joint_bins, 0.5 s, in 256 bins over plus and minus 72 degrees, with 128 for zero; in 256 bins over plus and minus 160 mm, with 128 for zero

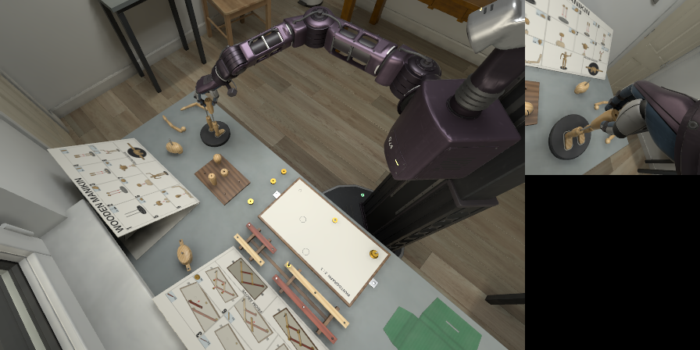R joints 96 46 -102 75 67 -51 40, 659 -272 930, 8 -7 -99, 100 -2 9, 18, tips 13 23 104, 20 53 105, 5 56 105, -8 35 48, -19 35 43. Torso joints 597. Base. Camera 480 363 1606, 0 -46 -89, -100 3 -2

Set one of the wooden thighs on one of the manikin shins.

120 127 124 126 121 138 135 11 128 128 128 128 128 128 128 128 128 128 128 128 128 128 128 129 128 128 128
